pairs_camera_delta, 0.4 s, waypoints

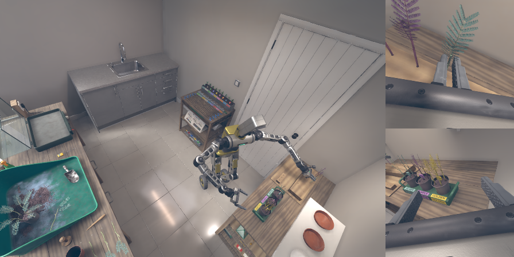R 424 586 1288, 87 49 3, -34 66 -66, 110. L 1228 513 1615, 70 72 2, -56 56 -60, 11. Base. Camera 1475, 11 -68 -73

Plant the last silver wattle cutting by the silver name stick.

R: position x=+0 y=+0 z=+0 | L: position x=+1 y=-5 z=-5 grip=-4 | base forward=+0 left=+0 turn_left=+0.0
